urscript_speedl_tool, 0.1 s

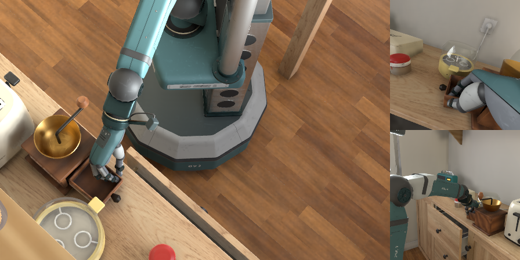R -83 1493 440, 26 90 -34, -76 -2 -65, 0, tips 15 41 124, 22 54 125, 5 57 125. Camera 2379, 7 93 35, 100 -7 0

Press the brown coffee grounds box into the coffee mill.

speedl(in_tool([0.000, 0.000, 0.000, 0.00, 0.00, 0.00]), a=5)
rq_move(254)
set_thumb([0.000, 0.000, 0.000])
set_index([0.000, 0.000, 0.000])
set_middle([0.000, 0.000, 0.000])
